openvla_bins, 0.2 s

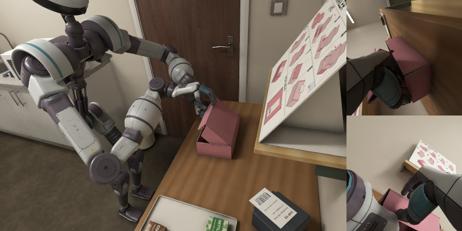R 165 -54 1011, 75 65 13, 54 -48 -69, 40, tips 21 28 153, 30 88 154, 6 88 154. L 234 -6 1082, 92 35 -17, 38 -69 62, 34, tips 22 -29 153, 29 -87 153, 6 -80 154. Base. Camera 1576, -16 -80 -58

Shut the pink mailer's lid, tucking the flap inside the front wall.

128 128 128 128 128 128 85 128 128 129 128 128 128 128 128 128 128 127 127 128 128 128 72 128 127 128 128 128 128 128 128 128 128 128 128
